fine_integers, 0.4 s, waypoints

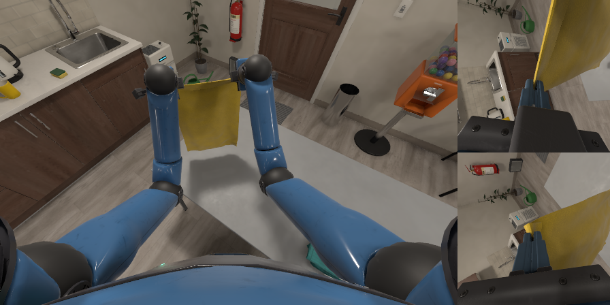R 730 -36 1315, 76 18 -62, -61 -13 -78, 4. L 673 205 1317, 75 17 -64, -63 -15 -77, 4. Base. Head 0 56. Camera 102 0 1740, 56 0 -83, 0 -100 0
73007,-3574,131478,-18265,14679,-6958,360,67274,20541,131670,-18562,14733,-6886,424,0,0,0,4,9770

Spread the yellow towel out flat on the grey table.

75325,910,130486,-19095,12631,-6074,22,65249,23411,130570,-19661,12747,-5959,133,0,14,-1,-15,9782
